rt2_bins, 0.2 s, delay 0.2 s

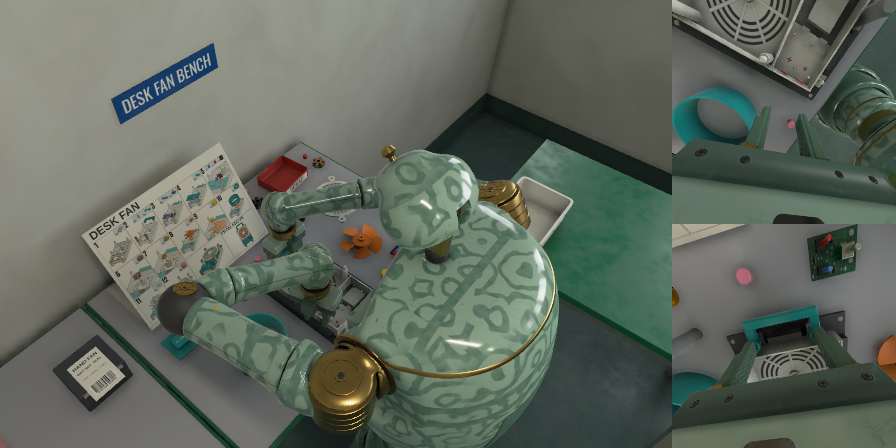R 520 -80 45, 0 0 -100, 0 -100 0, 80. L 313 30 110, 0 0 -100, -96 -26 0, 36. Base. Camera -158 519 1231, 42 -50 -76, -77 -64 0

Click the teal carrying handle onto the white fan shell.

0 128 128 124 128 128 128 69 128 128 128 128 128 128 172 128 128 128
